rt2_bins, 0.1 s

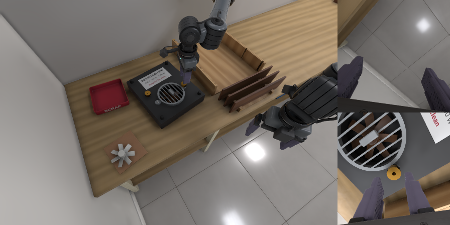R 294 -335 118, 0 0 -100, -77 -64 0, 36. L 463 7 162, 0 0 -100, 0 100 0, 94. Base. Camera 764 -181 628, -46 -23 -85, -43 90 -1

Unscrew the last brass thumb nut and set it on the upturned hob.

0 128 128 125 128 128 128 158 128 128 128 128 128 128 0 128 128 128
